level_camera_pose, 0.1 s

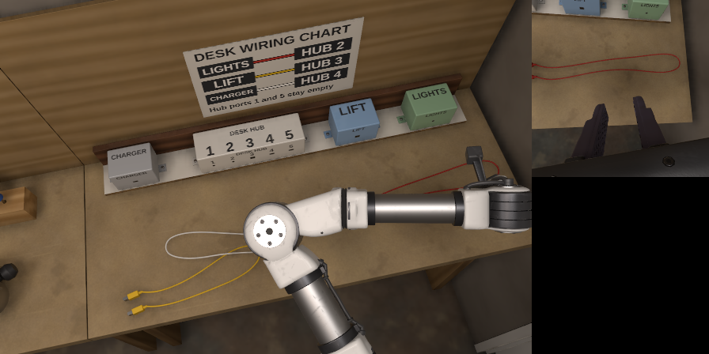R 333 869 387, 3 87 49, 90 -24 36, 31. Base. Camera 1180, -6 89 45, 100 6 0
R583717347503587549590476536031 B500500500

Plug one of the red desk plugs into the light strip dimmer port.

R576724350490587548584481551031
